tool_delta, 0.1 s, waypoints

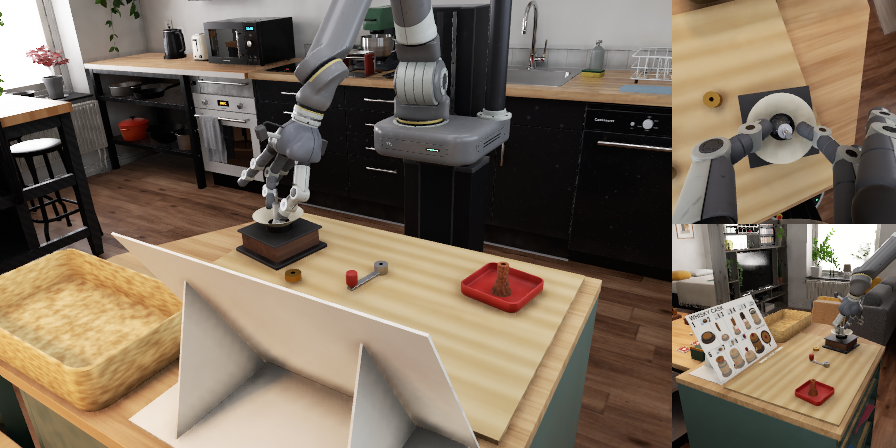R -143 421 1054, -38 91 -13, -53 -10 84, 33, tips 0 -29 175, 30 113 167, 0 27 178, -30 106 171. Base. Camera 534, -2 41 91, 100 6 0

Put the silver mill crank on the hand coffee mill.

R501500499500500500507t500497501i500507494m500504501r500515488 B500500501
